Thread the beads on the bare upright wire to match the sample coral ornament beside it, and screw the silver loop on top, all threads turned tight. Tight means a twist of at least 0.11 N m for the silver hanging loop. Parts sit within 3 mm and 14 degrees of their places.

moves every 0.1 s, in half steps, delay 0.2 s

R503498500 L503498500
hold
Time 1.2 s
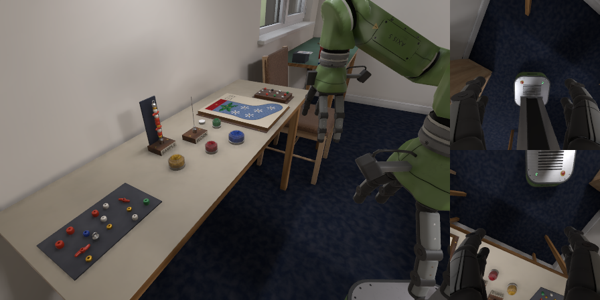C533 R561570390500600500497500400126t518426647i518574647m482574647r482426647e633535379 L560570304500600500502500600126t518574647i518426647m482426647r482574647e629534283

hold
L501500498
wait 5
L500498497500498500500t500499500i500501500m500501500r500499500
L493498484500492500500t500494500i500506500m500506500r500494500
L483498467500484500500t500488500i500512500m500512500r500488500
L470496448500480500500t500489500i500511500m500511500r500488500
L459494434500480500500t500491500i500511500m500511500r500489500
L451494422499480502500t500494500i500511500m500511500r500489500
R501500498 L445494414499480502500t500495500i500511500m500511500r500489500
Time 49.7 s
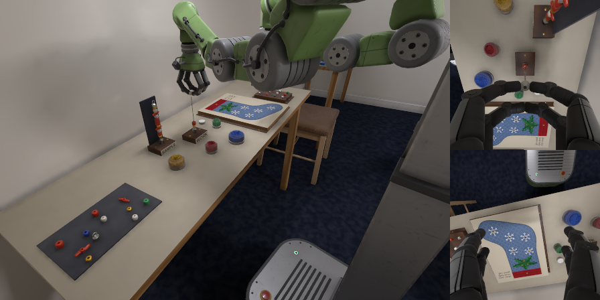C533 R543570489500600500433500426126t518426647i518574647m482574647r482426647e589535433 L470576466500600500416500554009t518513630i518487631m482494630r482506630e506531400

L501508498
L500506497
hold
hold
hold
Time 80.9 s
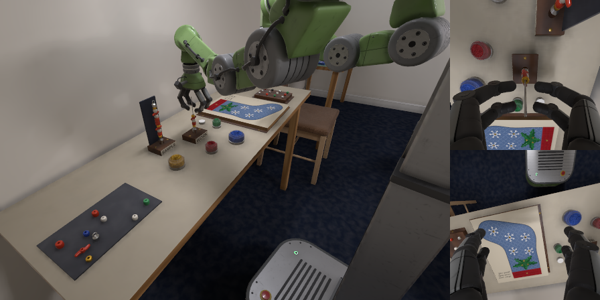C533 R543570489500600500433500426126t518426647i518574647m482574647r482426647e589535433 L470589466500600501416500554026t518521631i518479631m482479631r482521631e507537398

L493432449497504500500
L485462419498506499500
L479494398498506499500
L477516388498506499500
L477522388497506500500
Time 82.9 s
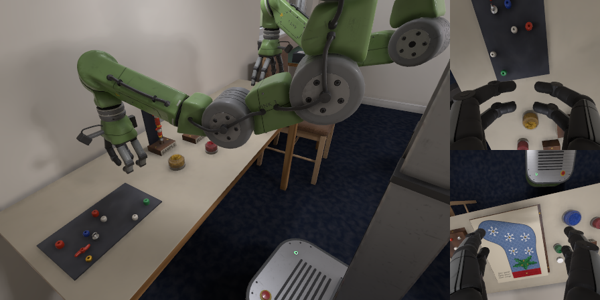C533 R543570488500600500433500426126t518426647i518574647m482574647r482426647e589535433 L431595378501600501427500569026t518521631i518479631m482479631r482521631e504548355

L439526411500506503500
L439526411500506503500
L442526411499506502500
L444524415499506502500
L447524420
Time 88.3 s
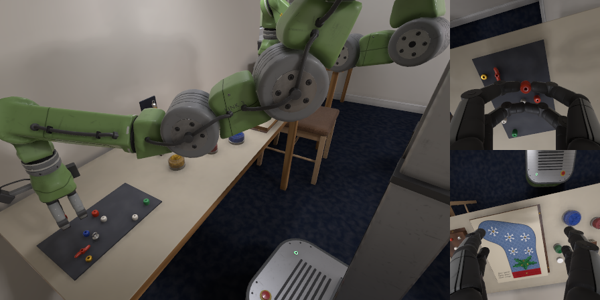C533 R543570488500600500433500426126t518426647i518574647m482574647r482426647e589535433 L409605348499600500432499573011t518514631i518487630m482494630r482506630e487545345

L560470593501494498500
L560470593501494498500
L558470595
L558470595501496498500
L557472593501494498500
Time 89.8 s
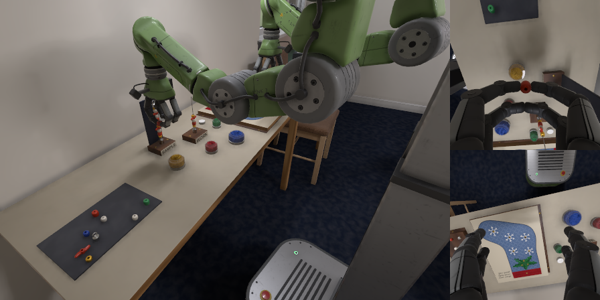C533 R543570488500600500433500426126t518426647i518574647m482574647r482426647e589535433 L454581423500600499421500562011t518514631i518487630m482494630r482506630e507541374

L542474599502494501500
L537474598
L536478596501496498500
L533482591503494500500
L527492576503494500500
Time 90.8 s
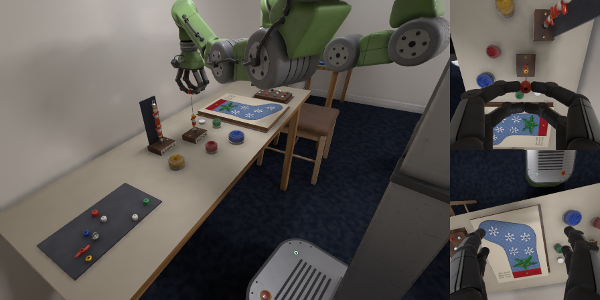C533 R543570489500600500433500426126t518426647i518574647m482574647r482426647e589535433 L470575465500600500416500554011t518514631i518487630m482494630r482506630e506531400

hold
hold
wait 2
L500500494
hold
hold
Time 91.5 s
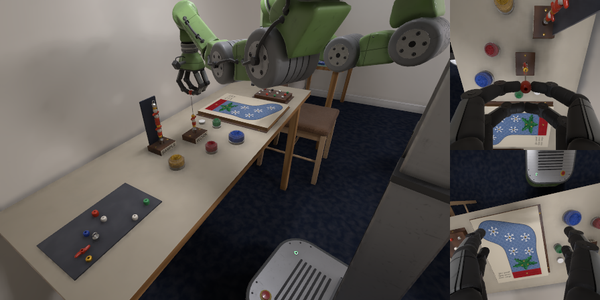C533 R543570489500600500433500426126t518426647i518574647m482574647r482426647e589535433 L470576466500600500416500554011t518514631i518487630m482494630r482506630e506532400

L500498497
L500498497
hold
L500500497
L500502497
L501504496
L503506497
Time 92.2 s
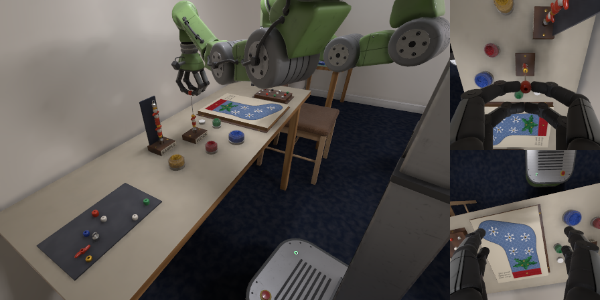C533 R543570489500600500433500426126t518426647i518574647m482574647r482426647e589535433 L470576466500600500416500554011t518514631i518487630m482494630r482506630e506532400

L503508497
L501508498
L500506497
hold
hold
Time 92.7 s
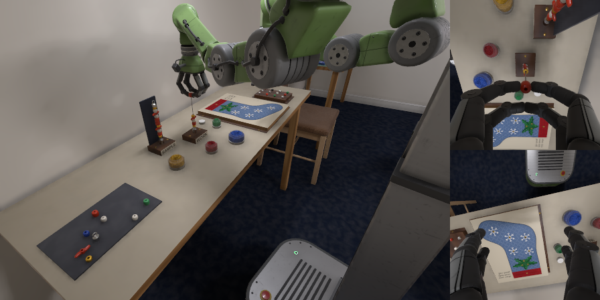C533 R543570489500600500433500426126t518426647i518574647m482574647r482426647e589535433 L470578466500600500416500554011t518514631i518487630m482494630r482506630e506533399

hold
L501510498
L501526498
L503544497
L500556497
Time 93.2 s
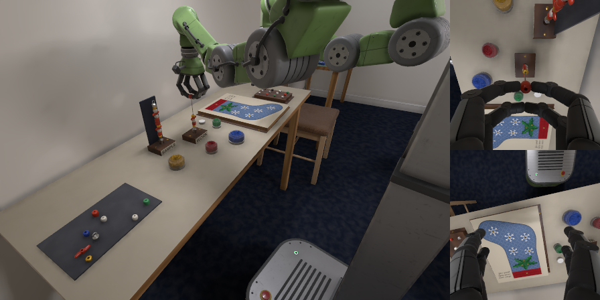C533 R543570488500600500433500426126t518426647i518574647m482574647r482426647e589535433 L470581466500600500416500554011t518514631i518487630m482494630r482506630e506535399

L500560497
L500554497t500495497i500506498
L501538496
L501520496t500496498i500505498m500504498r500496498
L500508497t500499500i500502499m500501500r500499500
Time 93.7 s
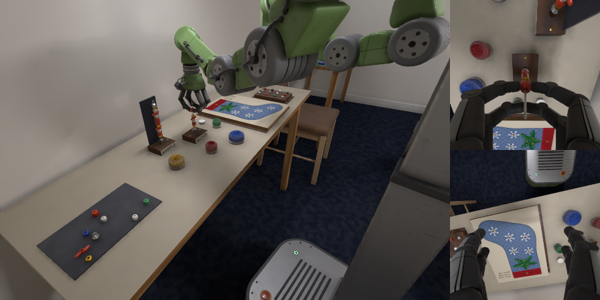C533 R543570489500600500433500426126t518426647i518574647m482574647r482426647e589535433 L470594466500600500416500554011t518514630i518487631m482494630r482506630e507539398

Lt500501500i500500499m500499500r500501500
Lt500502500i500499499m500499500r500501500
Lt500502500i500498500m500498500r500502500
Lt500503500i500498500m500498500r500502500
Lt500505500i500495500m500493500r500507500
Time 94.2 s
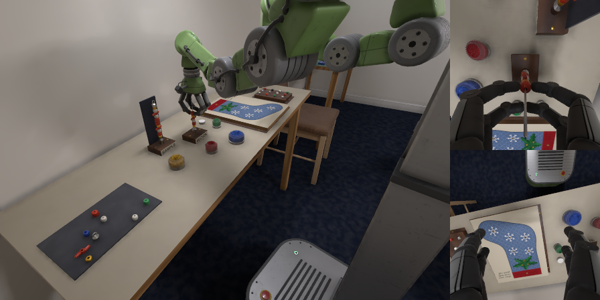C533 R543570489500600500433500426126t518426647i518574647m482574647r482426647e589535433 L470596466500600500416500554015t518516631i518485631m482492630r482508630e507540398

L503498497t500506500i500493500m500488500r500512500
Lt500503500i500496500r500511500
hold
Lt500499500
Lm500498500
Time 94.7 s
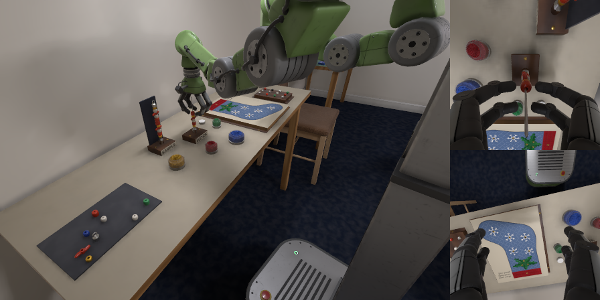C533 R543570489500600500433500426126t518426647i518574647m482574647r482426647e589535433 L470596466500600500416500554027t518522631i518479631m482481630r482520630e507540398

hold
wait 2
L500480497
L500458497
L500434497
L501422493
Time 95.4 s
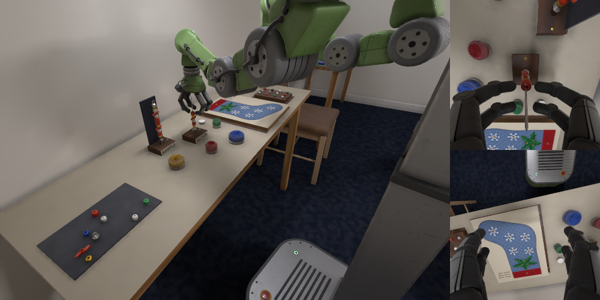C533 R543570489500600500433500426126t518426647i518574647m482574647r482426647e589535433 L470593466500600501416500554026t518521631i518479631m482479630r482521630e507540398

L497418476499494502500
L490428450498488499500
L485454419498486499500
L481480397498486499500
L476498387498486499500
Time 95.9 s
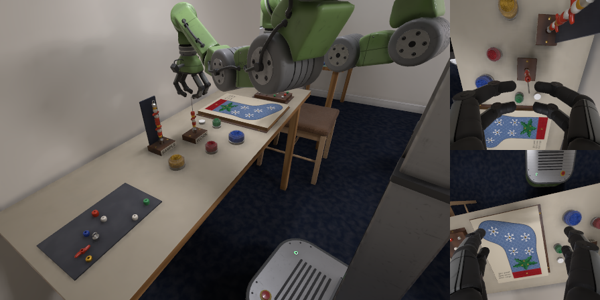C533 R543570489500600500433500426126t518426647i518574647m482574647r482426647e589535433 L468574457500600501413499548026t518521631i518479631m482479630r482521630e506536393

L471506386498486499500
L465512391497486500500
L459518394497484500500
L452526399497484500500
L447532402498486499500
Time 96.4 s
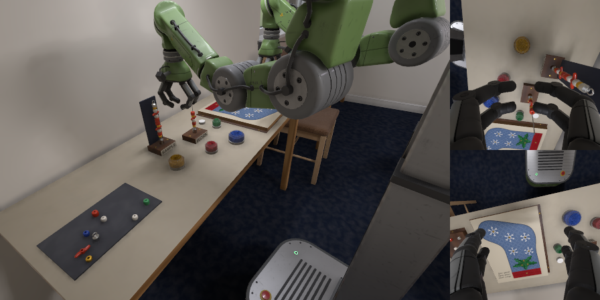C533 R543570488500600500433500426126t518426647i518574647m482574647r482426647e589535433 L460576429500600501407499537026t518521631i518479631m482479630r482521630e508541375

L442536408498486499500
L439538414497486500500
L438540415499486502500
L437540417499486502500
L437542417500484500500
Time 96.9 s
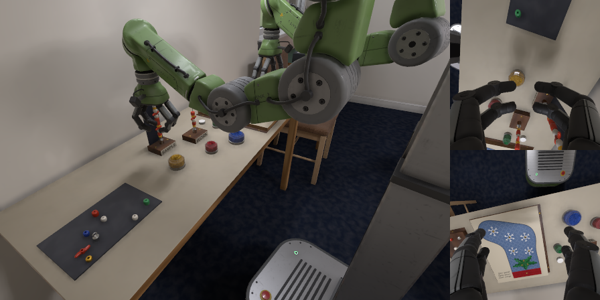C533 R543570488500600500433500426126t518426647i518574647m482574647r482426647e589535433 L446584408500600500403500526026t518521631i518479631m482479630r482521630e506546366

L437542417499484502500
L437542417499486502500
L437540417499486502500
L437540420500486503500
L439540421500486503500
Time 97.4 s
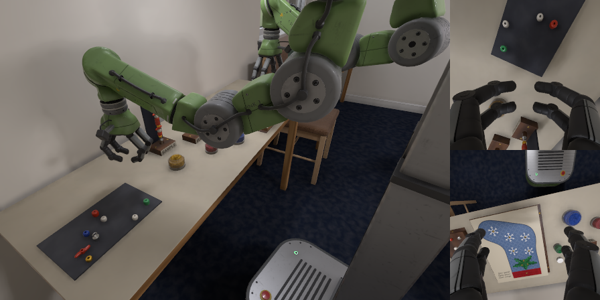C533 R543570488500600500433500426126t518426647i518574647m482574647r482426647e589535433 L427597384501600500401501511026t518521631i518479631m482479630r482521630e498550358

L440540422499486502500
L443538428499486502500
L459540444500484503500
L473538464500486503500
L489530482
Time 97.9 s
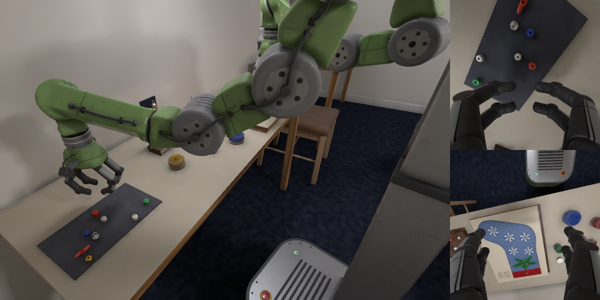C533 R543570488500600500433500426126t518426647i518574647m482574647r482426647e589535433 L413606367501600500400501500026t518521631i518479631m482479630r482521630e490550353

L497518495499498502500
L501510498
hold
hold
hold
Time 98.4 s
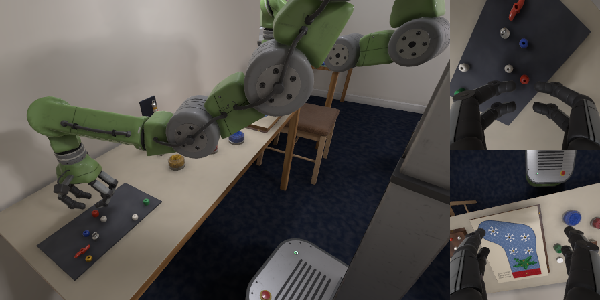C533 R543570488500600500433500426126t518426647i518574647m482574647r482426647e589535433 L410613363500600500400500495026t518521631i518479631m482479630r482521630e487550351

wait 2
L503496503
hold
L504498501
hold
L503498500
hold
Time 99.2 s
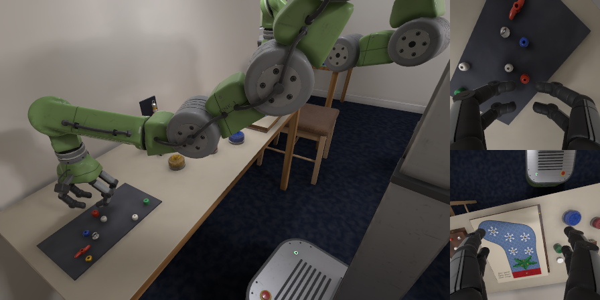C533 R543570488500600500433500426126t518426647i518574647m482574647r482426647e589535433 L411613364500600500400500495026t518521631i518479631m482479630r482521630e487550352

L503508500
L503520500
L503532500
L500536500
L503528500
L503516500
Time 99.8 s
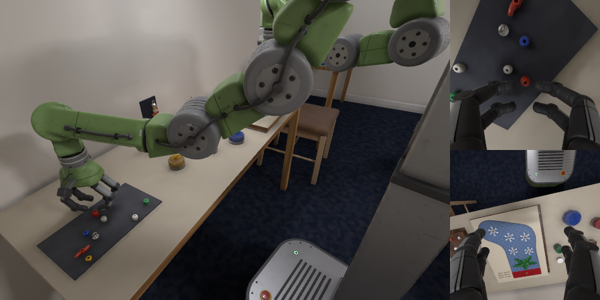C533 R543570488500600500433500426126t518426647i518574647m482574647r482426647e589535433 L411617364500600500400500495026t518521631i518479631m482479630r482521630e487551352

L503506500
hold
hold
Lt500497500i500503500m500502500r500498500
Lt500495500i500505500m500505500r500495500
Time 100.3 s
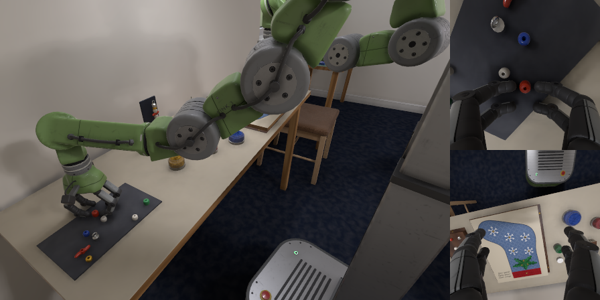C533 R543570488500600500433500426126t518426647i518574647m482574647r482426647e589535433 L411621364500600500400500495025t518521631i518479631m482479630r482521630e487551352

hold
Lt500497500i500505500m500505500r500495500
Lt500498500i500505500m500505500r500495500
Lt500498500i500505500m500505500r500495500
Lt500502500i500499500m500505500r500495500
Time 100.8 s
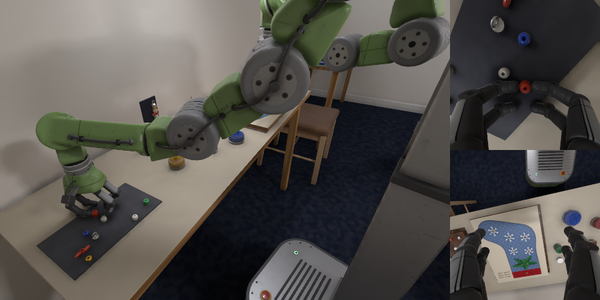C533 R543570488500600500433500426126t518426647i518574647m482574647r482426647e589535433 L411621364500600500400500495014t518516631i518485631m482485630r482514630e487551352

Li500499500m500505500r500495500
Lm500505500r500495500
Lm500505500r500495500
Lm500505500r500495500
Lt500497499i500502499m500501499r500499499
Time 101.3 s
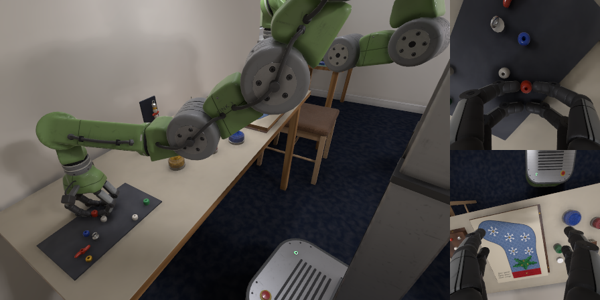C533 R543570488500600500433500426126t518426647i518574647m482574647r482426647e589535433 L411621364500600500400500495016t518517630i518485631m482492630r482507630e487551352

Lt500494498i500506497m500504497r500496497
Lt500493498i500508497m500506496r500494496
hold
hold
L503480500
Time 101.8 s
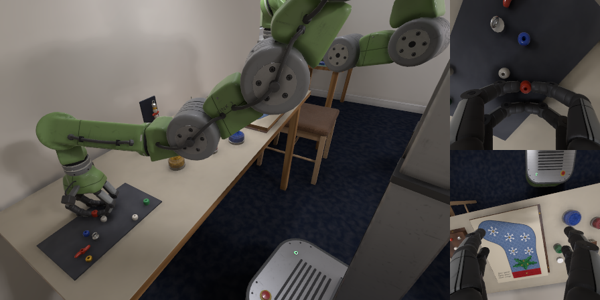C533 R543570488500600500433500426126t518426647i518574647m482574647r482426647e589535433 L411621364500600500400500495011t518514630i518487630m482494630r482506630e487551352

L504458501
L509436508502504501500
L520430520500510500500
L538436545500514500500
L556452569500516500500
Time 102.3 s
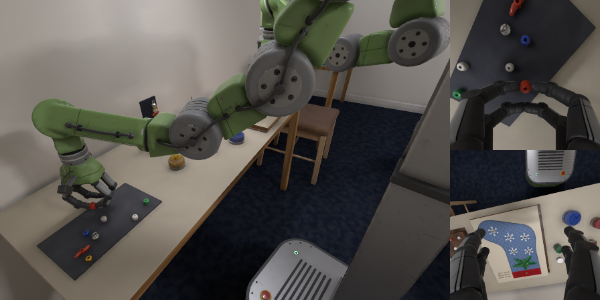C533 R542570488500600500433500426126t518426647i518574647m482574647r482426647e589535433 L412610365499600500400499498011t518514630i518487630m482494630r482506630e489551352

L569464583500516497500
L571470587500516497500
L571472587501514498500
L571472587500514500500
L571472587500514500500
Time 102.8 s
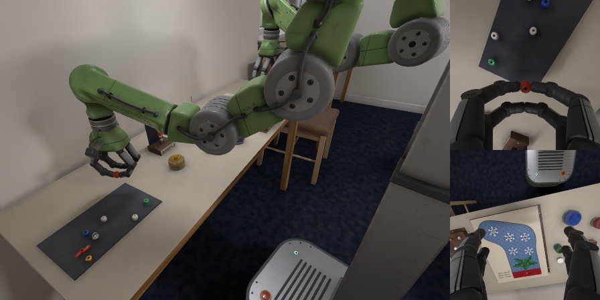C533 R543570488500600500433500426126t518426647i518574647m482574647r482426647e589535433 L426601383499600500401499510011t518514630i518487630m482494630r482506630e497552357

L572472585500516497500
L570472584500516497500
L569472585501514498500
L569472585501514498500
L566470586501514498500
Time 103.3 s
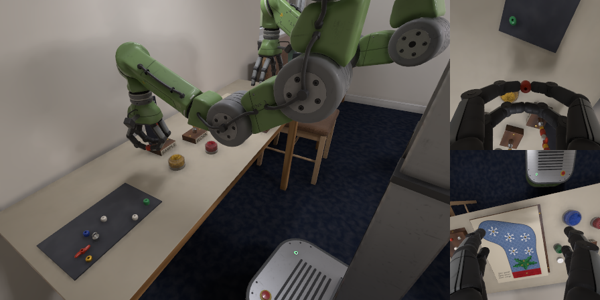C533 R543570488500600500433500426126t518426647i518574647m482574647r482426647e589535433 L446593408499600500403499524011t518514630i518487630m482494630r482506630e507552365

L562468587501514498500
L556466588501514498500
L548462591500514500500
Re499502502 L543458595501514498500e496458557
L533456597501516498500
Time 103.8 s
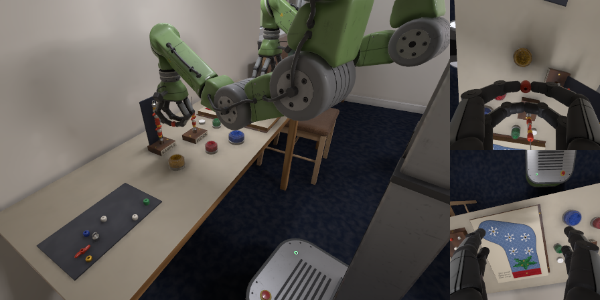C533 R543570488500600500433500426126t518426647i518574647m482574647r482426647e589535433 L461585431500600499407500537011t518514630i518487630m482494630r482506630e509546376

L526454596503516500500
L522458595502514501500
L520464591502514501500
L516480577501514498500
L513494559503514500500
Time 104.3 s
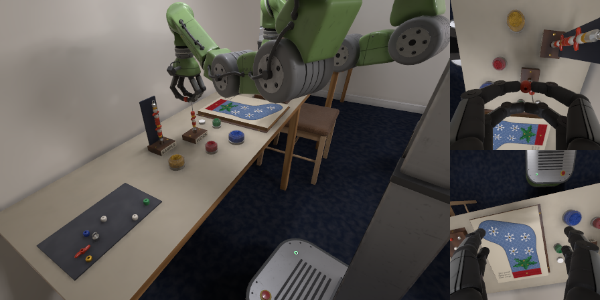C533 R543570489500600500433500426126t518426647i518574647m482574647r482426647e589535433 L468575457500600499413500549011t518514630i518487630m482494630r482506630e507534393

L507504535
L503508515
L500506503
hold
hold
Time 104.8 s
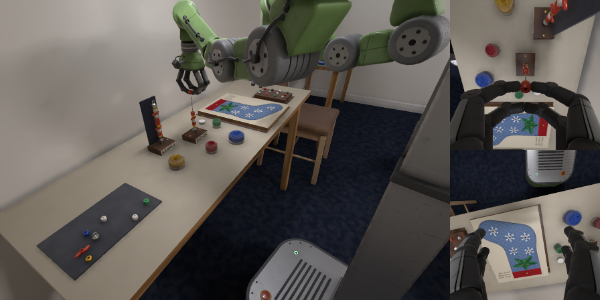C533 R543570489500600500433500426126t518426647i518574647m482574647r482426647e589535433 L470575466500600500416500554011t518514630i518487630m482494630r482506630e506531400

hold
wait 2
L501500496
L500500494
hold
hold
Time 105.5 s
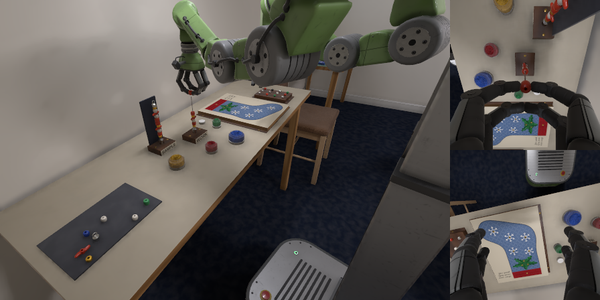C533 R543570489500600500433500426126t518426647i518574647m482574647r482426647e589535433 L470576466500600500416500554011t518514630i518487630m482494630r482506630e506532400

hold
L503500497
L503504497
L503506497
L501506498
L500508497
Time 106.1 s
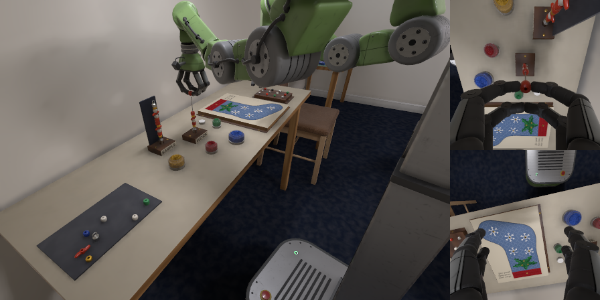C533 R543570489500600500433500426126t518426647i518574647m482574647r482426647e589535433 L470576466500600500416500554011t518514630i518487630m482494630r482506630e506532399

L500508497
hold
hold
hold
L503508497
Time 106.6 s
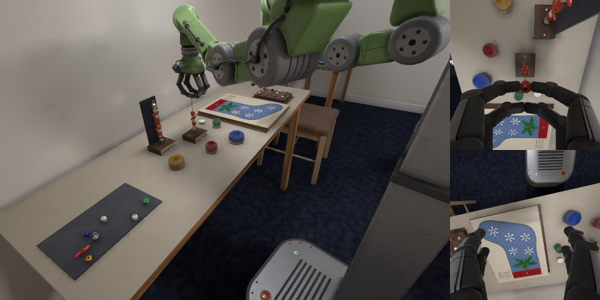C533 R543570489500600500433500426126t518426647i518574647m482574647r482426647e589535433 L470578466500600500416500554011t518514630i518487630m482494630r482506630e506533399

L501520498
L500536497
L500544497
L501548496500500500500
L501542498
L501530498
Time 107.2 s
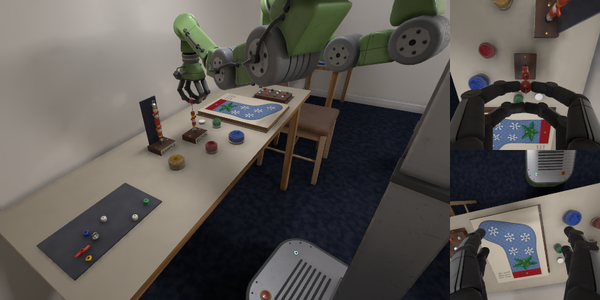C533 R543570489500600500433500426126t518426647i518574647m482574647r482426647e589535433 L470587466500600500416500554011t518514630i518487630m482494630r482506630e507537398

L501516496t500497498i500505498m500504498r500496498
L501506496t500499499i500502499m500501499r500499499
Lt500501500i500499500m500499500r500501500
Lt500501500m500499500r500501500
Lt500502500i500498500m500498500r500502500
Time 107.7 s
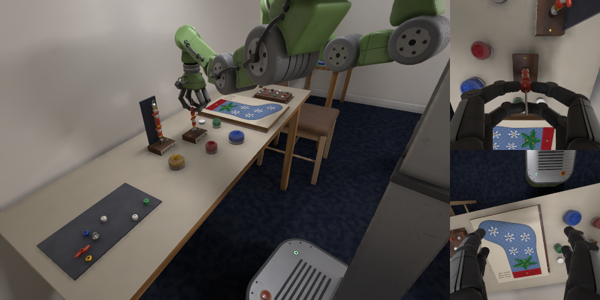C533 R543570489500600500433500426126t518426647i518574647m482574647r482426647e589535433 L470592466500600500416500554012t518515630i518487631m482494630r482506630e507538398

Lt500502500i500498500m500498500r500502500
Lt500505500i500494500m500493500r500507500
Lt500505500m500489501r500511501
Lt500502500i500497500r500510501
hold
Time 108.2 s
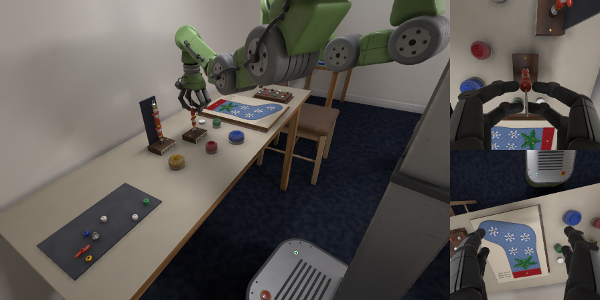C533 R543570489500600500433500426126t518426647i518574647m482574647r482426647e589535433 L470592466500600500416500554021t518519631i518482631m482488630r482511630e507538398

Lr500503500
hold
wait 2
L501478498
L500456497
L500432497
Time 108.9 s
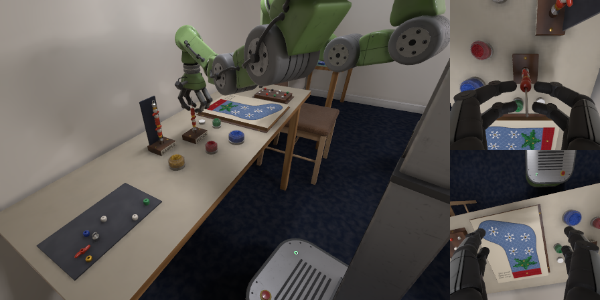C533 R543570489500600500433500426126t518426647i518574647m482574647r482426647e589535433 L470592466500600500416500554024t518520630i518480631m482481631r482520631e507538398

L501422490
L497434458
L494462418
L490494392
L487514383
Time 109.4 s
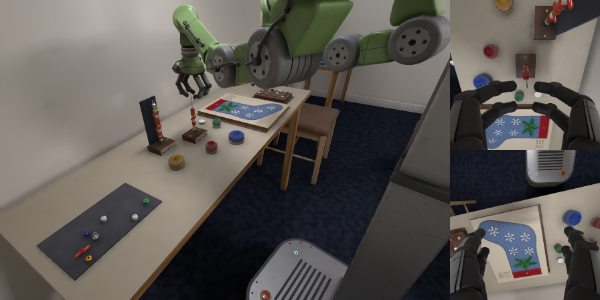C533 R543570489500600500433500426126t518426647i518574647m482574647r482426647e589535433 L470576461499600501416499554024t518520630i518480631m482480631r482520631e507536393

L482528382
L477532385
L469536389
L462536391
L453536394
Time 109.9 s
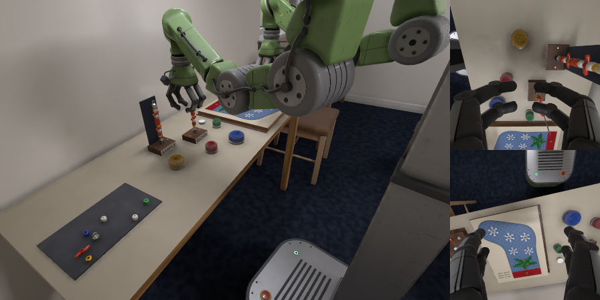C533 R543570488500600500433500426126t518426647i518574647m482574647r482426647e589535433 L466580435499600501416499554024t518520630i518480631m482480631r482520631e511543376

L450534399
L445534401
L441534402
L440534404
L442534405
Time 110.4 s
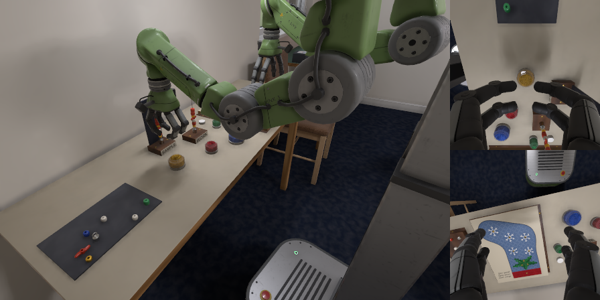C533 R543570488500600500433500426126t518426647i518574647m482574647r482426647e589535433 L452590406500600501416500554024t518520630i518480631m482480631r482520631e511549361

L440534407
L440534407
L442534405
L442532405
L443532409
